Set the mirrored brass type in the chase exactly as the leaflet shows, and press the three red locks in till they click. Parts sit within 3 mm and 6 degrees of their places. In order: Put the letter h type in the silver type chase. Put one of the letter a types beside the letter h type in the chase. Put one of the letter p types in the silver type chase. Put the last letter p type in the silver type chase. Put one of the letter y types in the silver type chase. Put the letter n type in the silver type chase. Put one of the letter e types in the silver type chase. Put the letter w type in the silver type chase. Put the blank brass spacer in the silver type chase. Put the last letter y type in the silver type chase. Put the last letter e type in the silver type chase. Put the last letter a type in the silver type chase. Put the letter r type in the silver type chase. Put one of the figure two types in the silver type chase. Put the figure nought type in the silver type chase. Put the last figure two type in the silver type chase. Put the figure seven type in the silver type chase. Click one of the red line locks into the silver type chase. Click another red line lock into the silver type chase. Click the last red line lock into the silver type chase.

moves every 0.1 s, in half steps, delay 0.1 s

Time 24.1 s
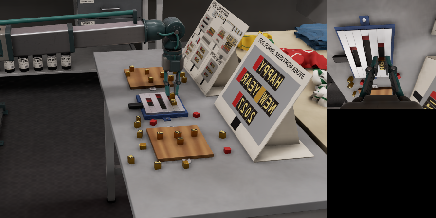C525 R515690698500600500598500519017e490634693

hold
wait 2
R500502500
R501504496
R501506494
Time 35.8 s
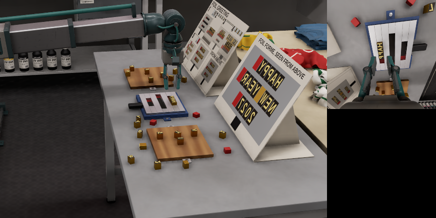C525 R515681694500600500401500490027e490628691

R512482347500558502500
R512496337500562502500
R512500335500564500500
R513502333500564500500
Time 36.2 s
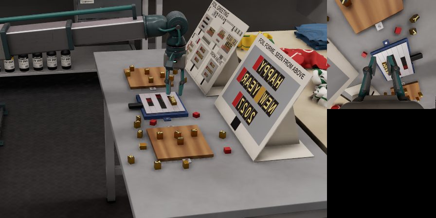C525 R516678672500600500402500518027e492623670

R510504335500562500500
R510514345500558500500
R511528363498552500500
R507546399498540500500
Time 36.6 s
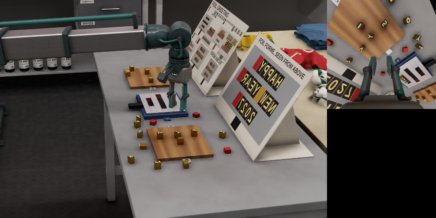C525 R518679642500600501416500555027e493624646

R506554434498526500500
R503548468
R501534486
hold
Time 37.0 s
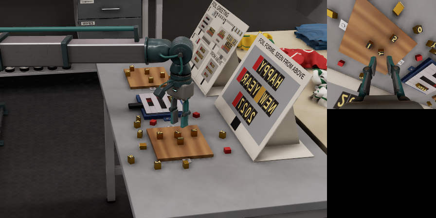C525 R519687631500600500425500567027e494631634

R500508500
R500504500
hold
hold
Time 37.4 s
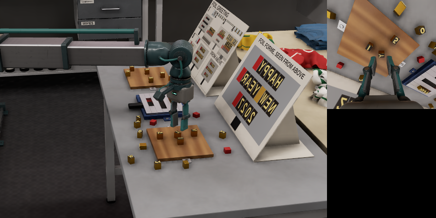C525 R519689631500600500425500567027e494633634

hold
R500508500
R500516500
R500524500
R500524500
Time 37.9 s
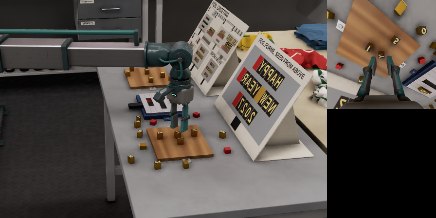C525 R519690631500600500425500567027e494634634

R500518500
R500510500500500500480
hold
R500502500
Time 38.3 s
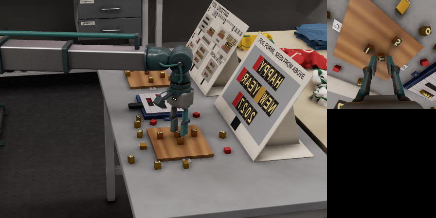C525 R519693631500600500425500567025e494637634

hold
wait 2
R500498502
R500488502
R499474504
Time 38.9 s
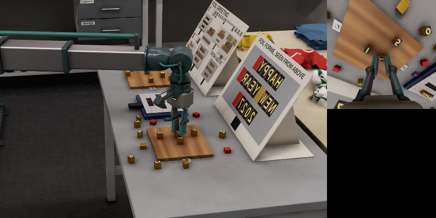C525 R519693631500600500425500567017e494637634

R499448512500496500500
R498428528500490500500
R496424558500480500500
R492434588500468500500
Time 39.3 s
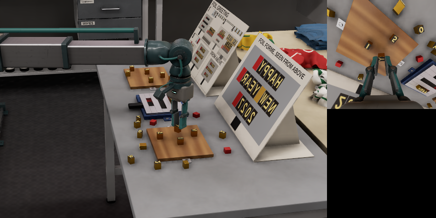C525 R519687633500600500424500565017e494631635

R489460618500458500500
R489480641500450502500
R488494653500446502500
R487498657502444500500
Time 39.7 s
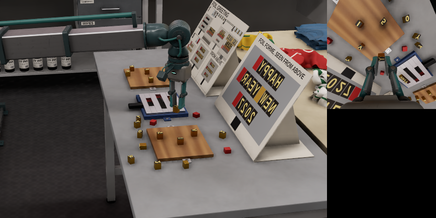C525 R518678650500600500412500548017e493624651

R487500659502442500500
R487500659502442500500
R487502657500444500500
R488508653500446500500
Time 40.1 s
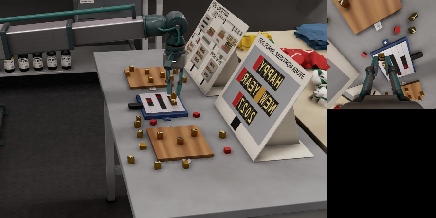C525 R516678676500600500401500517017e491623674

R487524636500452500500
R490542614502458500500
R494556578502472500500
R497556544502484500500
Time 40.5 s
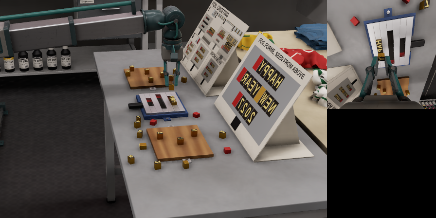C525 R514680698500600499400500490017e489626695

R498544520
R498530508
R500516502
hold
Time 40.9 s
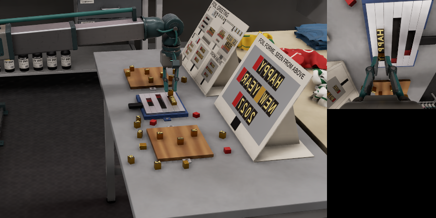C525 R513689706500600500402500481017e489633699

hold
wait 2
R500502498
R501504496
R501508496
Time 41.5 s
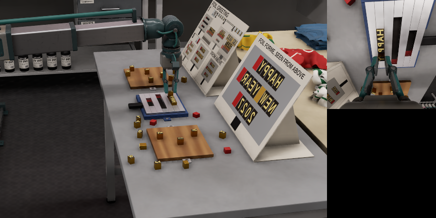C525 R513690706500600500402500481017e489634699

R501510496
R500512498
R500512498
R500510498
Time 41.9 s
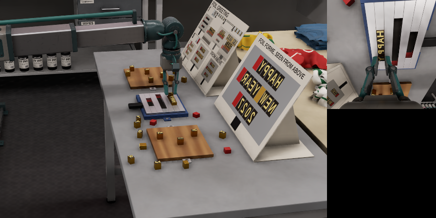C525 R513692705500600500402500481017e489636699

R500508498
R500506498
hold
R500502500500498500510
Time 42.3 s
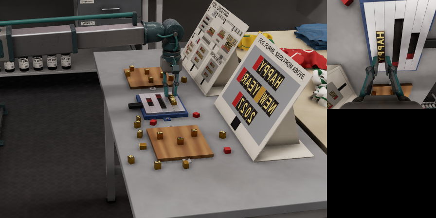C525 R513693705500600500402500481017e489637698

hold
hold
hold
hold
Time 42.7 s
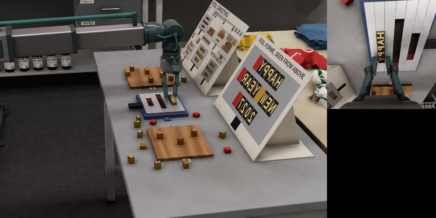C525 R513694705500600500402500480027e489637698

hold
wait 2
R498486500
R498470502500502500500
R489442514
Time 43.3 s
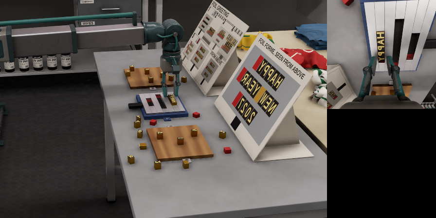C525 R513693705500600500402500480027e489637698

R479426532500504500500
R456428562500508500500
R436444589500512500500
R419468614500516500500
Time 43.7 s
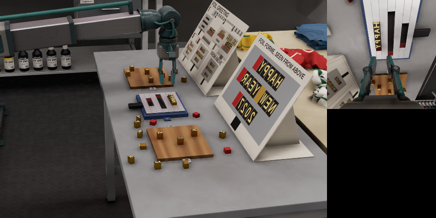C525 R509682711500600500401500483027e486628702

R410484628500516500500
R406496635500518500500
R404500637500518500500
R404502637500518500500
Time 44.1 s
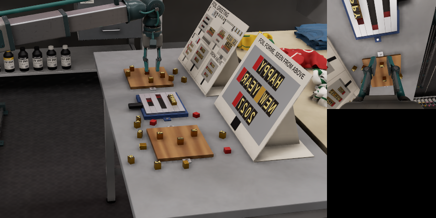C525 R494679732500600500400500493027e473624720

R404502635500516500500
R410512628502516500500
R418526616502514500500
R439542587502512500500
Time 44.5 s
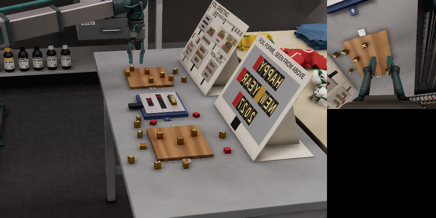C525 R479680754500600500400500502027e458625739

R459552557
R480546528
R491534512
R497518503
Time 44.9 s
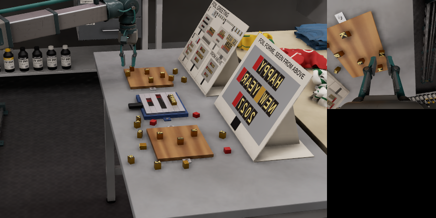C525 R472687763500600500400500506027e451631749

R500508500
hold
R500502500
hold
hold
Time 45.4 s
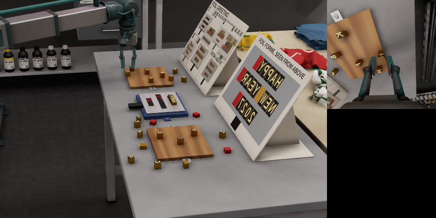C525 R472689764500600500400500506027e451633749

hold
R500508500500502500500
R502516500
R502524500
R502524500
R500518500
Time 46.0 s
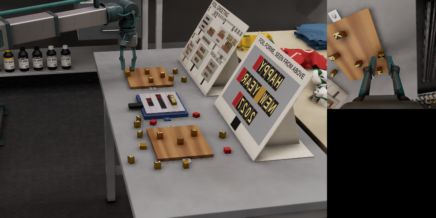C525 R472691764500600500400500507027e451635750

R500510500500500500480
hold
R500502500
hold
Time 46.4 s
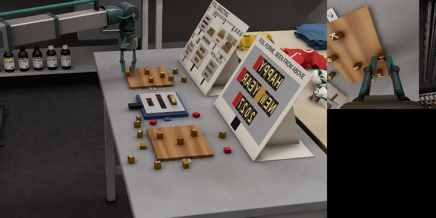C525 R472693764500600500400500507026e451637750

hold
hold
R498498500
R500488498
R501470496
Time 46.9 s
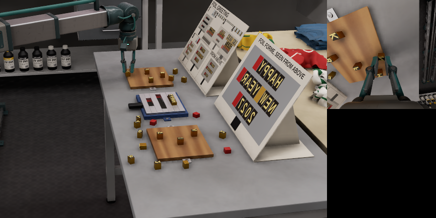C525 R472693764500600500400500507017e451637750

R508442483
R516422464500496500500
R531424431500494500500
R544440399500490502500
